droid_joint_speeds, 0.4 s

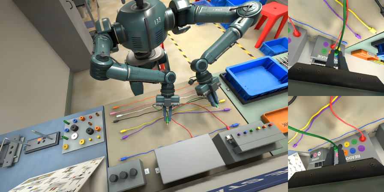R joints 102 6 -118 99 -123 81 -59, 522 -29 908, 65 -23 -73, 34 94 0, 12. L joints 105 43 -120 118 -136 75 -74, 526 218 931, 66 22 -72, -31 95 1, 12. Torso joints 368. Base. Camera 781 -130 1538, -57 3 -82, 25 96 -14

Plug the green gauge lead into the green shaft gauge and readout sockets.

[-0.29, -0.17, -0.11, -0.77, -0.22, -0.82, -0.73, 1.00, -0.13, -0.09, -0.06, -0.65, 0.02, -0.90, -0.73, 1.00, 0.001, 0.000, 0.000, 0.000]
